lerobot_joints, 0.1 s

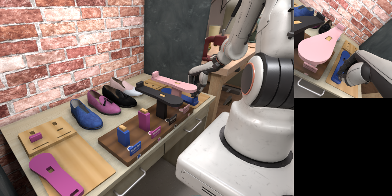R joints 59 21 128 67 36 -134, 402 -333 68, 0 1 -100, 100 -5 0, 0, tips 22 62 176, 34 74 178, 8 72 177, -14 59 83, -31 58 75. Torso joints 508. Base. Camera 28 453 495, 60 -64 -48, -73 -68 0
{"j1.pos": 59.2, "j2.pos": 21.3, "j3.pos": 128.3, "j4.pos": 67.2, "j5.pos": 36.2, "j6.pos": -133.7, "grip.pos": 0, "thumb_x.pos": 21.9, "thumb_y.pos": 62.0, "thumb_z.pos": 176.2, "index_x.pos": 33.6, "index_y.pos": 74.3, "index_z.pos": 177.9, "middle_x.pos": 8.4, "middle_y.pos": 72.4, "middle_z.pos": 177.5, "ring_x.pos": -13.9, "ring_y.pos": 59.2, "ring_z.pos": 82.8, "little_x.pos": -30.7, "little_y.pos": 58.1, "little_z.pos": 75.1, "t1.pos": 507.9, "forward.pos": 0.0, "left.pos": 0.0, "turn_left.pos": 0.0}

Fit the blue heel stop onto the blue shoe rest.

{"j1.pos": 59.0, "j2.pos": 19.6, "j3.pos": 128.0, "j4.pos": 63.6, "j5.pos": 36.7, "j6.pos": -129.9, "grip.pos": 0, "thumb_x.pos": 21.8, "thumb_y.pos": 68.0, "thumb_z.pos": 174.2, "index_x.pos": 32.6, "index_y.pos": 71.6, "index_z.pos": 176.4, "middle_x.pos": 8.4, "middle_y.pos": 69.4, "middle_z.pos": 176.5, "ring_x.pos": -13.9, "ring_y.pos": 58.2, "ring_z.pos": 86.8, "little_x.pos": -29.7, "little_y.pos": 57.1, "little_z.pos": 78.1, "t1.pos": 507.9, "forward.pos": 0.0, "left.pos": 0.0, "turn_left.pos": 0.0}
